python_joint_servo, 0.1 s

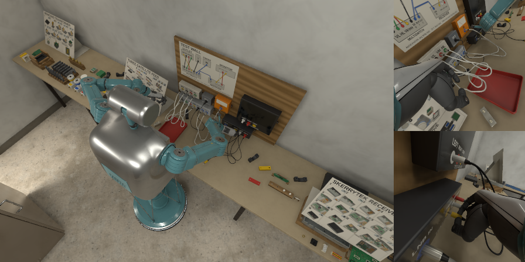R joints 65 21 -96 62 21 -90 157, 591 -306 44, 46 -19 -86, -2 -98 21, 0, tips 17 35 106, 19 56 108, 7 45 62. L joints 64 71 -76 123 73 -44 27, 407 207 183, -14 -22 -96, -86 51 1, 10, tips 17 -29 107, 18 -65 108, 6 -43 74. Torso joints 366. Base. Camera -264 -565 1418, 44 30 -84, 57 -82 1
right.servo_j([1.136, 0.374, -1.674, 1.077, 0.368, -1.567, 2.739])
right.gripper.move(0.000)
right.move_thumb(0.017, 0.035, 0.106)
right.move_index(0.019, 0.056, 0.108)
right.move_middle(0.007, 0.045, 0.062)
left.servo_j([1.124, 1.239, -1.322, 2.150, 1.266, -0.766, 0.469])
left.gripper.move(0.010)
left.move_thumb(0.017, -0.029, 0.107)
left.move_index(0.018, -0.065, 0.108)
left.move_middle(0.006, -0.043, 0.074)
torso.move(0.366)
base.move(0.000, 0.000, 0.000)

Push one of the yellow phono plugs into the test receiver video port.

right.servo_j([1.139, 0.365, -1.673, 1.064, 0.361, -1.562, 2.741])
right.move_thumb(0.019, 0.047, 0.099)
right.move_index(0.021, 0.044, 0.101)
right.move_middle(0.007, 0.045, 0.063)
left.servo_j([1.124, 1.238, -1.322, 2.148, 1.268, -0.765, 0.466])
left.move_thumb(0.017, -0.028, 0.107)
left.move_index(0.017, -0.066, 0.108)
